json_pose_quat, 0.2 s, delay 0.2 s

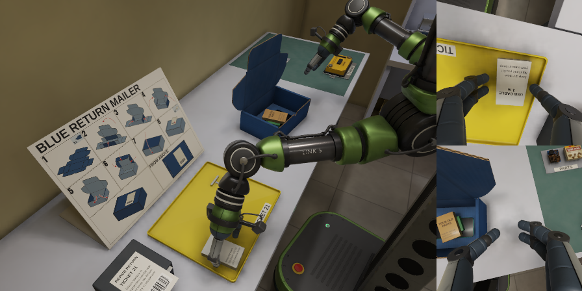R 442 -227 155, 42 -3 -91, 7 -100 6, 30, tips 0 -24 145, 12 23 146, -12 23 146. L 258 492 32, 0 1 -100, -28 96 1, 68, tips 0 43 146, 12 -41 147, -12 -42 147. Base. Camera 35 778 667, 49 -57 -66, -75 -66 1
{"right": {"position": [0.442, -0.227, 0.155], "rotation": [0.024, 0.976, 0.039, 0.214], "gripper": 0.030, "thumb": [0.000, -0.024, 0.145], "index": [0.012, 0.023, 0.146], "middle": [-0.012, 0.023, 0.146]}, "left": {"position": [0.258, 0.492, 0.032], "rotation": [0.001, 0.140, -0.990, -0.003], "gripper": 0.068, "thumb": [0.000, 0.043, 0.146], "index": [0.012, -0.041, 0.147], "middle": [-0.012, -0.042, 0.147]}, "base": [0.000, 0.000, 0.000]}

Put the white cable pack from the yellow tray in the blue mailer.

{"right": {"position": [0.443, -0.227, 0.155]}, "left": {"position": [0.256, 0.496, 0.018], "thumb": [0.000, 0.044, 0.146]}}
